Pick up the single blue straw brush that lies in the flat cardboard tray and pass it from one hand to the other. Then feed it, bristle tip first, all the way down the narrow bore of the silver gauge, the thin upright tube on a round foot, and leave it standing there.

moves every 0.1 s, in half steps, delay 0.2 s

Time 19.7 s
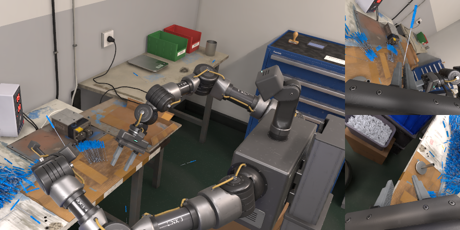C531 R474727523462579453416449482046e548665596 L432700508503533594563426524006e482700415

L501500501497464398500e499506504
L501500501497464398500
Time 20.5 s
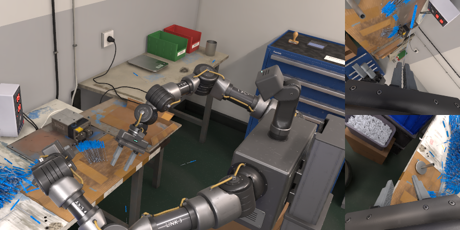C531 R474727523462579453416449482046e548665596 L432700509502533594427436524006e481702416

L501500501498474425500
L500498500498482448500
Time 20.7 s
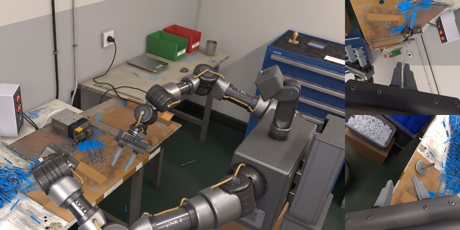C531 R474727523462579453416449482046e548665596 L432700508502533594410459517006e481702416

L500500500500490469500
L500498500499496484500
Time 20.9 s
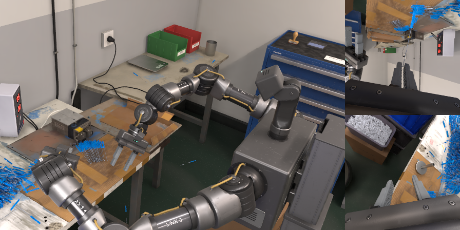C531 R474727523462579453416449482046e548665596 L432700509502533594401485508006e481702416

L503500500500498494500
hold
